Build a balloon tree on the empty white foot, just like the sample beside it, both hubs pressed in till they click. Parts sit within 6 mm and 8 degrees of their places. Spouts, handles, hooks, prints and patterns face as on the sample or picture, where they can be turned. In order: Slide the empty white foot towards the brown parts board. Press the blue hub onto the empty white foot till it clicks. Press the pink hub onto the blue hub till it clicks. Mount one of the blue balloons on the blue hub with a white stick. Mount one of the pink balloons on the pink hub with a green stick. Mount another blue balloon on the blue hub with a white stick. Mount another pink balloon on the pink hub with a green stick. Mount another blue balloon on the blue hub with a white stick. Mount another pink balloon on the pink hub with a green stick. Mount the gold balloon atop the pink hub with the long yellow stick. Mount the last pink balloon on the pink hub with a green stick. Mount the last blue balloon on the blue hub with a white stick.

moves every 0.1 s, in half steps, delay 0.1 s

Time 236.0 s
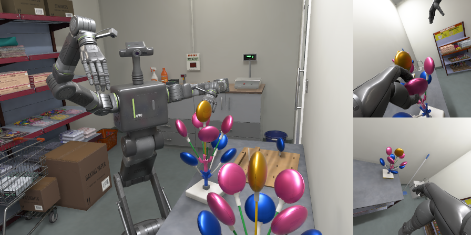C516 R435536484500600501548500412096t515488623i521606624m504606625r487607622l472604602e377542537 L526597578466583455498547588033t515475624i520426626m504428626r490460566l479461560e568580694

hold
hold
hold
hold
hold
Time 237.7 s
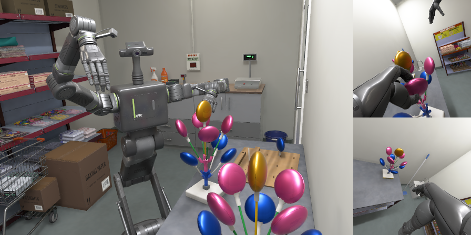C516 R435536484500600500548500412096t515488623i521606624m504606625r487607622l472604602e377542537 L526597578466583455498547588033t515475624i520426626m504428626r490460566l479461560e568580694

hold
hold
Lt500488497i500506499m500506498
Lt500497500i500501500m500501500
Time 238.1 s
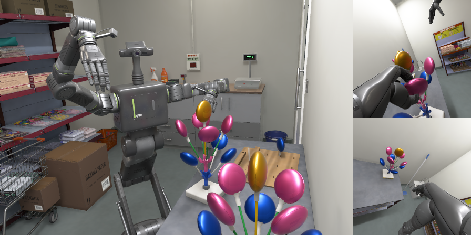C516 R435536484500600501548500412096t515488623i521606624m504606625r487607622l472604602e377542537 L526597578466583455498547588033t515475624i520426626m504428626r490460566l479461560e568580694

Lt500501500i500499500m500499500
L500496502t500501500i500499500m500499500
L500486506t500502500i500498500m500498500
L505474514t500502500i499498500m500497500
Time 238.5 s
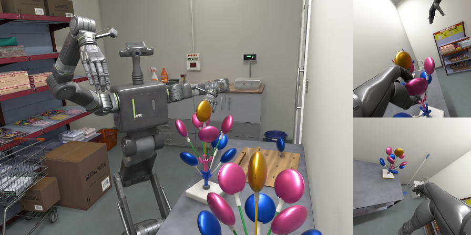C516 R435536484500600501548500412096t515488623i521606624m504606625r487607622l472604602e377542537 L526597578466583455498547588037t515477625i520425627m504426626r490460566l479461560e568580695

L511462521504496502500t500507500i500495500m500494500
L519460529508490506500t500512500i502491499m501490499
L538474538516478509500t500514500i503490499m502489499
L558496543523468511500m502493499
